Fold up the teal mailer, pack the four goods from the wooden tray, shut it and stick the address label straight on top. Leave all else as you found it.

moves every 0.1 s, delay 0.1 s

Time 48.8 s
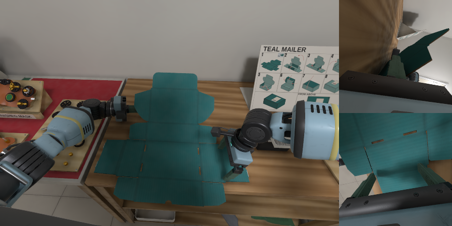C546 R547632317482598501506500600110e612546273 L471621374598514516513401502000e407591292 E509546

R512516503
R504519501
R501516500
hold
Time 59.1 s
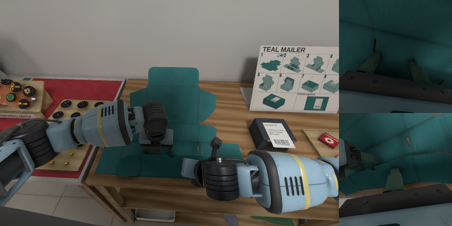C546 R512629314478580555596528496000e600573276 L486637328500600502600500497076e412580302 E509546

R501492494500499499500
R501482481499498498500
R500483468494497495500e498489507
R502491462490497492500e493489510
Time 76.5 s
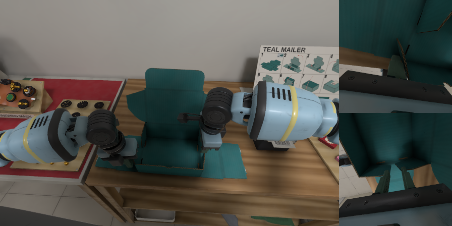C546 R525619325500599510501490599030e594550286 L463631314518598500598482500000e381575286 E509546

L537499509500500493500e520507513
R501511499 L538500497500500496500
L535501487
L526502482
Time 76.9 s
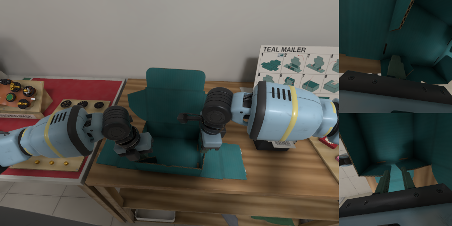C546 R525619325500599510500490599030e594550286 L478630316527596500596473500000e389578291 E509546

L518502482
L509503488
L502502494
hold
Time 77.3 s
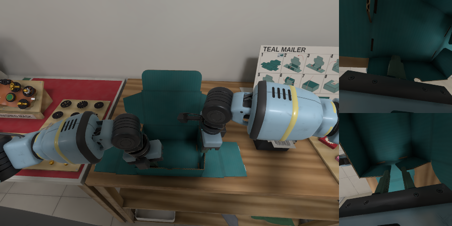C546 R525619325500599510500490599031e594550286 L485631310528596500596472500000e394581292 E509546

hold
hold
L488501513
L476500525499502500500
L466499526
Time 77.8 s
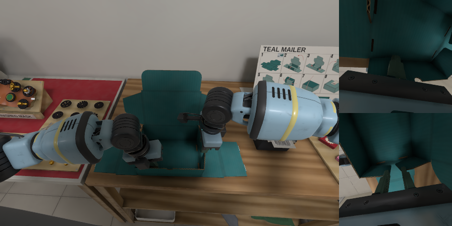C546 R525619325500599510500490599031e594550286 L482631313528596500596472500000e391580291 E509546

L461499518500501501500
L453498514502500505500e472483487
L445496514504499509500e471479487
R501514497495501500500 L441494516506499513500e475479487
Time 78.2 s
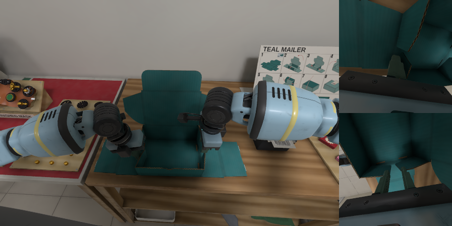C546 R525619325500599510500490599030e594550286 L464630321524597501597476498000e379573286 E509546

R501517496492501500489 L440494518506499516500e479482488
R500519496490500500500 L442497518505499515500e482484488
R500520496490500500480 L445504514502499512500e483488486
R500515498493501500500 L449509509498500507500e484490485
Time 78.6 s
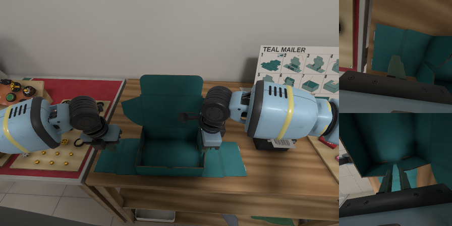C546 R525621324500600501500499600008e591552287 L438628327503600509600497498000e371566280 E509546

L456513504495500504500
L474511501495500502500
L492504501
hold
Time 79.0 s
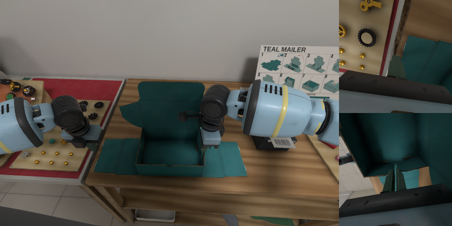C546 R525621325500600498501502600006e591552287 L424632329498600504600502498000e367564276 E509546

hold
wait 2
L501500500
hold
hold
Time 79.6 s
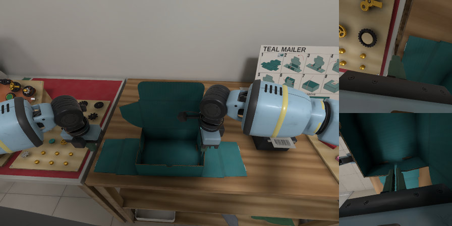C546 R525621325500600498501502600006e591552287 L424632328498600504600502498000e367564276 E509546

hold
R500511498499500500508 L499510501498500500500
R500510498 L500518501496500500500
L502518501
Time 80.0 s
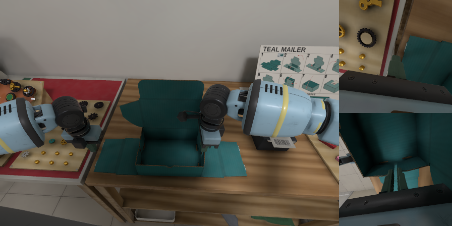C546 R525621325500600498501502600011e591552287 L424634328498600502600502498000e368565277 E509546

L504511502499501500500
L505506501
R500511499 L507504501
L508504501
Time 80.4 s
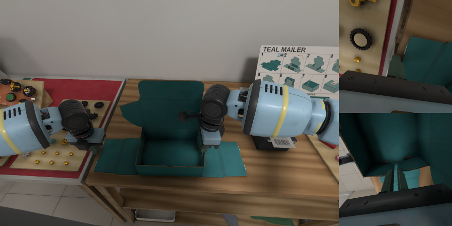C546 R525621325500600498501502600011e591552287 L425637329497600500600503498000e370567278 E509546

L509504500
L508502500
L507500500500500498500
L504497501500500497500
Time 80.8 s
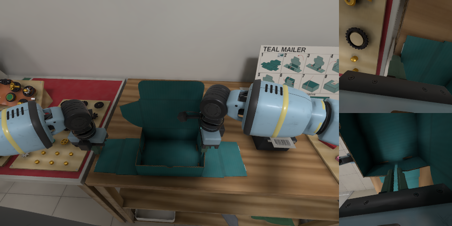C546 R525621324500600498501502600011e591552287 L427637328498600500600502497000e370567279 E509546

L502493501500500496500
L503490501501500492500
L505487501503499487500
L509483501506499478500
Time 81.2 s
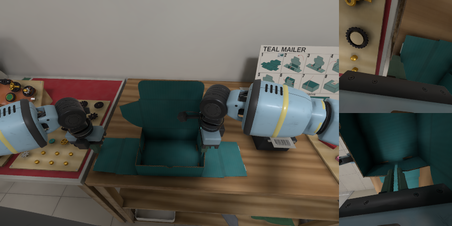C546 R525621324500600498501502600011e591552287 L427634328506600501600494498000e369566277 E509546

L514480500509499470500
L520478500509497466500
L524479500508496468500
L526487500505498476500
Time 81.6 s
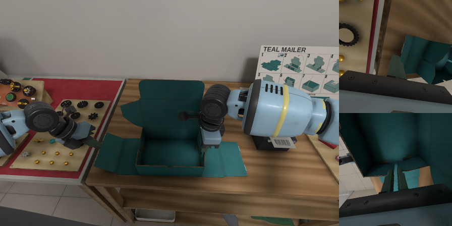C546 R525621324500600498501502600011e591552287 L433625328546588514589454499000e360560265 E509546

L525497501501499485510
L518504501499501492508
L510507501499501497525
L506508500499501497500
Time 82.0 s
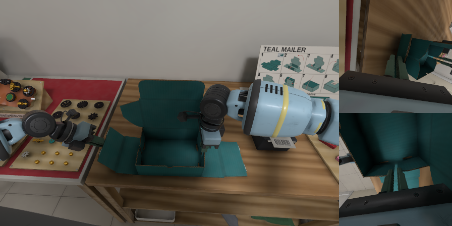C546 R525621324500600498501502600011e591552287 L441624328562577516578438498006e359561262 E509546

L501508500500500495540
L500506500501499493530
L502505500501499492524
L509503500501499489500
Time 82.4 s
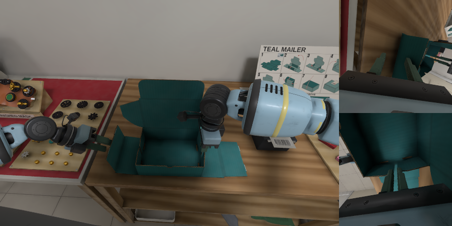C546 R525621324500600498501502600011e591552287 L442626328569570517572430498060e359563261 E509546

L517502500501499485500e502508500
L525502500500499485500
L530502500500500488500
L528501500500500495500
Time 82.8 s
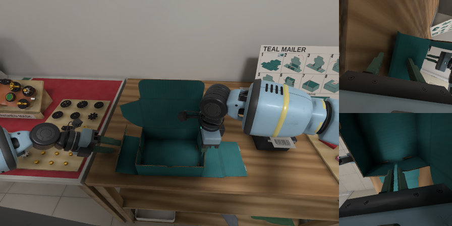C546 R525620324500600498501502600011e591552287 L449627328580556519558418499060e360566261 E509546

L523498500500501504494
L519492500500501512500
L516488500500501517500
L518486500500500519500
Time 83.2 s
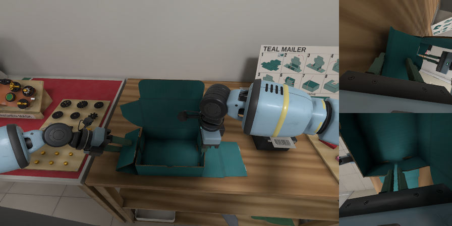C546 R525620324500600498501502600011e591552287 L458624328575563519565424498054e362568266 E509546

L521486500500500522500
L524488500500500523500
L526491501501499522500
L525496501501499520500e536502538
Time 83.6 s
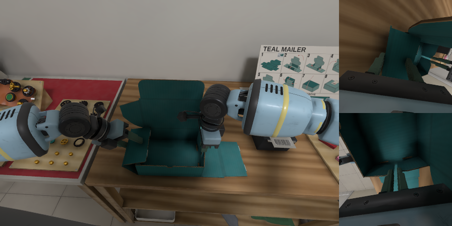C546 R525620324500600498501502600011e591552287 L467619327552583519585447498054e369566278 E509546

L523499502501500520500
L514500502500500514500
L506500502500499506500
hold
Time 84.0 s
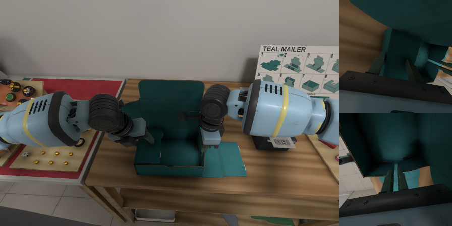C546 R525621324500600498501502600011e591552287 L474618327531593520595468498054e383567292 E509546

hold
hold
L502505503502500506503
L503510504505499512505
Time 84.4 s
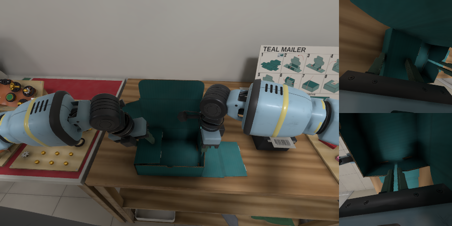C546 R525621324500600498501502600011e591552287 L474618327530593521595469498054e384567292 E509546

L504512504507499514500
L503512503508499514500
L502512502508499514500
L501513501508499513495
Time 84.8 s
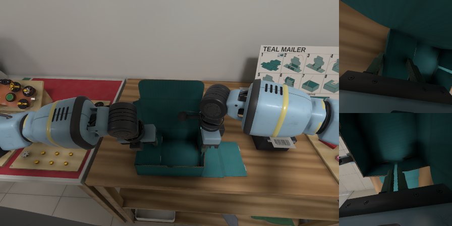C546 R525621324500600498501502600011e591552287 L476622328511594531599490497059e392568298 E509546

L498515501509500511500e516504507
L496517501508500509484
L492517501506500511500
L493516499502501511490
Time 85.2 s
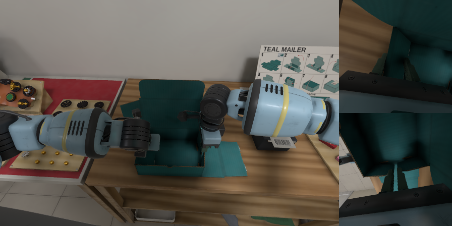C546 R526620325500600498501502600010e591552287 L474627329495590543600507498042e399570301 E509546

L494512500500500507484
L499508500500500502490
L500508500500500501490
L500509500499500500490
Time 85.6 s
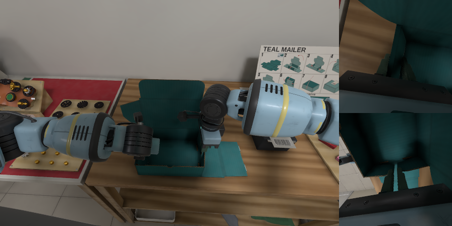C546 R525620325500600498501502600011e591552287 L471629329489589545599513497029e401571301 E509546

L500509500499500498490
L500510500499499495490
L500510500499499493490
L499509500499500494490
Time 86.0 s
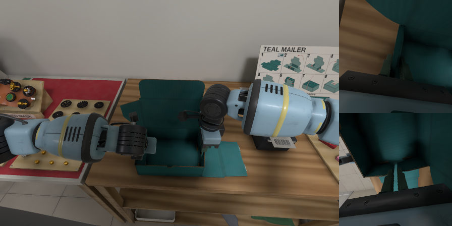C546 R525620325500600498501502600011e591552287 L471629329497589545600504497019e397571299 E509546

L499509500499500497491
L500509500499500500493
L500509500499500501494
L501509500498500501494
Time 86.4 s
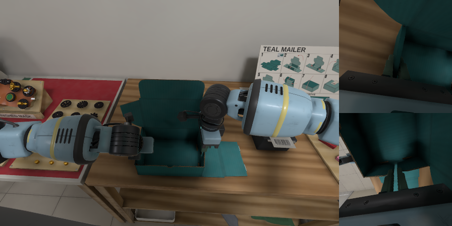C546 R525620325500600498501502600011e591552287 L470629329502589545600499498011e393571297 E509546

L502508500498500501495
L502508500498500500495
L502509500498501500497
L501515500
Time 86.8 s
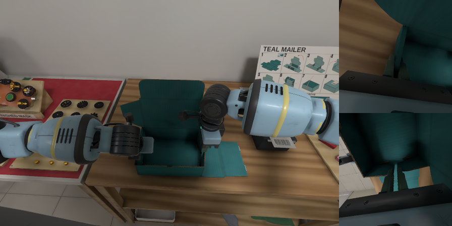C546 R525620325500600498501502600011e591552287 L470629329501589545600500498009e393571297 E509546

L500521500
L500525500498500500508e502507498
L500528499
L500521501
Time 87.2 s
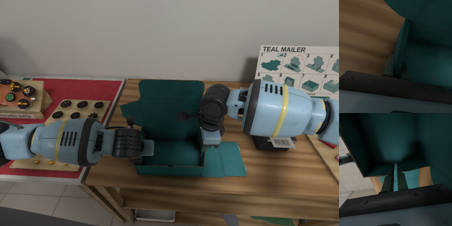C546 R525620325500600498501502600011e591552287 L470634329500590544600501498010e394572297 E509546

L500522501
hold
L500521502
hold
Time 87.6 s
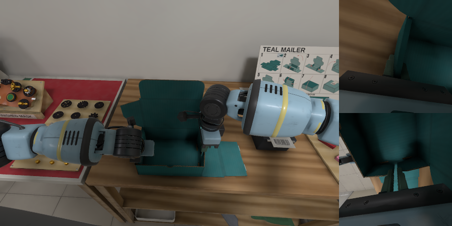C546 R525621325500600498501502600011e591552287 L470635329500591542600501498010e394573297 E509546

hold
L500517503502501499490
R500510498498500500503 L500514503
R500500496498500500504 L500511503
R501489493499501500506 L501508503
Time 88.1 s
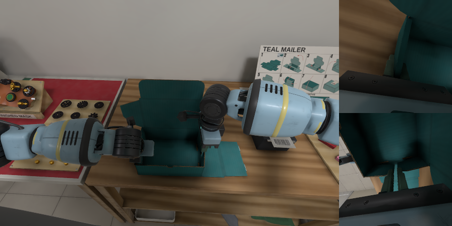C546 R525620325500600498501502600012e591552287 L470634328501591542600500498009e394573297 E509546

R506485492500506501500
R513484495502513502511
R523491495504522502500e526491486
R530495495506529501512
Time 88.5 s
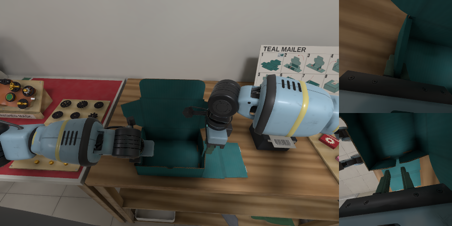C546 R529614321499600500514500599028e596549285 L470634328501591542600500497009e393573296 E509546

R533497495506532501500
R533499495506532502509
R533502496506532502500
R532505498505532502484
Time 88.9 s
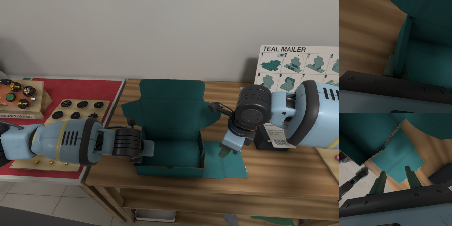C546 R543613319499599511557492582049e609547276 L470635328501591542600500497009e393573296 E509546

R530508500502532503500e519502482
R528512502500532504476
R527516503500532504500
R526518504500532504487
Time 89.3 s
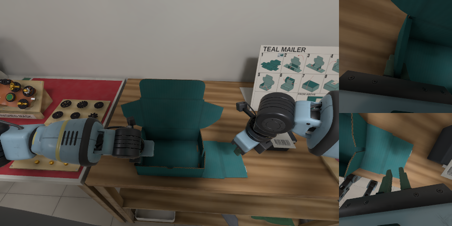C546 R556616319500599514589494546018e618549268 L470634328501591542600500497009e393573296 E509546

R525519505500532504500
R523521505499531504495
R522526504495521502500e501509497
R520530502491510500500e496508503
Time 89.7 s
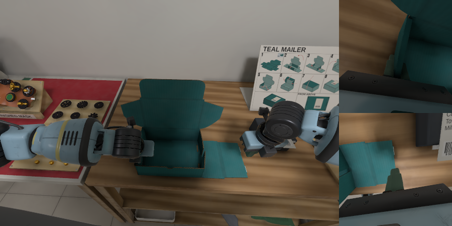C546 R566624321500599513600499502000e622554263 L470634328501591542600500497009e393573296 E509546

R512521501492503499500
hold
R501501501
hold
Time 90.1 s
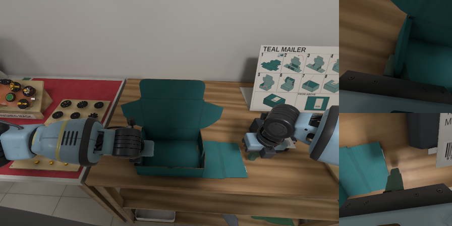C546 R570631321502600504600499497000e621556264 L470635328501591542600500497009e393573296 E509546

R500503501
R498511500498500500500
R496518499496500500500
R494517500496500500500
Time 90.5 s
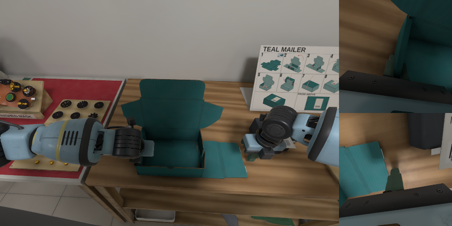C546 R570634321502600502600498497000e620557264 L470635328501591542600500497009e393573296 E509546

R494510501
R494505501
R494503501
R493503501
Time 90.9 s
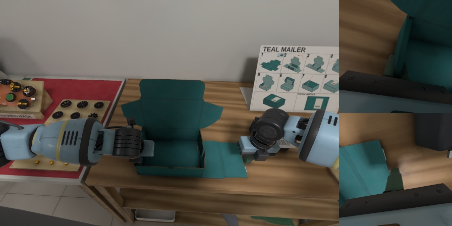C546 R568637321502600500600498497000e617559267 L470635328501591542600500497009e393573297 E509546

R493503501
R495501501500500501500
R496499501500500502500
R497496501500500503500
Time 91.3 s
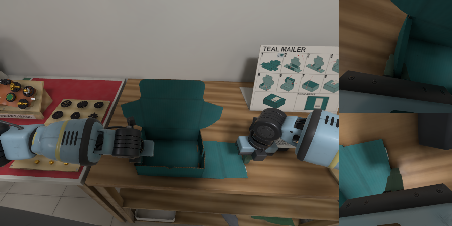C546 R567637321502600500600498497000e617560267 L470634328501591542600500497009e393573296 E509546

R496492501501500504500
R495489501503500509500
R493487501505500515500
R490484501508500523500
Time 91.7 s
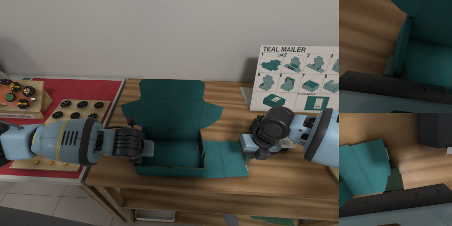C546 R566633321493600503600507496000e619559265 L470635328501591542600500497009e393573296 E509546

R485479501510501529500e524501465
R479478501511503532500e521503465
R474479501510504532500
R473489501506502524500
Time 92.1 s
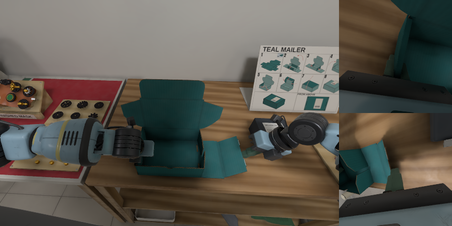C546 R558624321450585518586552497000e630561249 L470635329501591542600500497009e393573297 E509546

R477498502502500514510
R483504502500499507509
R490507502499499504531
R494508501500499504500
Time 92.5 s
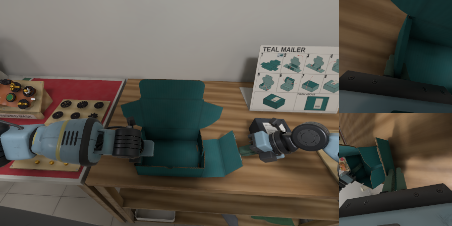C546 R552624321439577519578562498010e629564248 L470635328501591542600500497009e393573296 E509546

R499507501501500505534
R501506500501501506500
R498505500502502508515
R490503501502502512500
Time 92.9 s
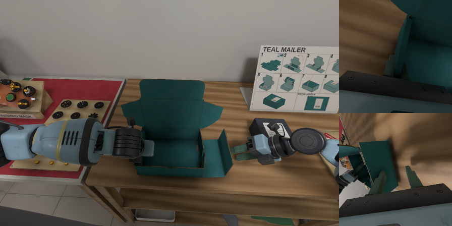C546 R552626321433572521573568498058e629567247 L470635328501591542600500497009e393573296 E509546

R482502501502501515500
R474501502501500515500
R470501502500500512500
R473500503500500504500e493505511
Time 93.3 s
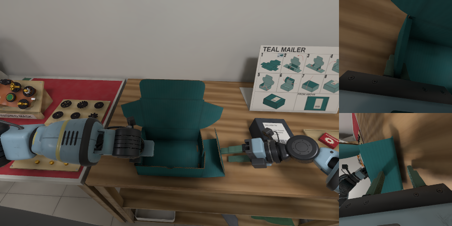C546 R544626321420556523557582498060e627574245 L470635328501591542600500497009e393573296 E509546

R478498502500500495494e496491516
R481492502500500487500e497477523
R482487502499500481497
R480485502499500478500
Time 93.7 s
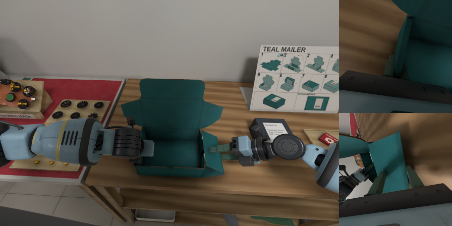C546 R534623322429567523568573498053e624567255 L470635328501591542600500497009e393573296 E509546

R478486502499500477500
R476489502498500478500
R475492503499500479500
R476496503499500480500
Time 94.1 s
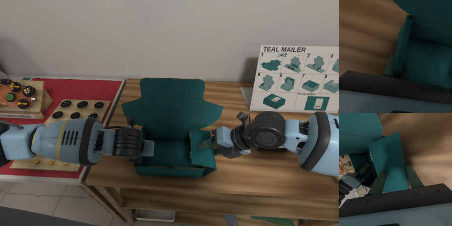C546 R525618322451584522586551497053e618559266 L470635328501591542600500497009e393573296 E509546

R480499503499500481500
R489500503500500488500
hold
hold
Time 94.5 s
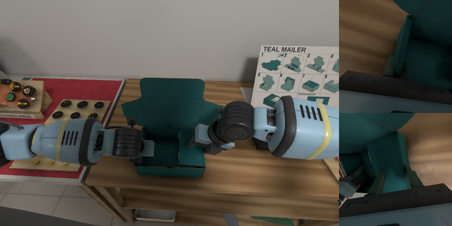C546 R519618322470593522595531498053e605554278 L470634328501591542600500497009e394573296 E509546

hold
R499504508502501494504e489494508
R497507514504502488507
R496509514505502487500
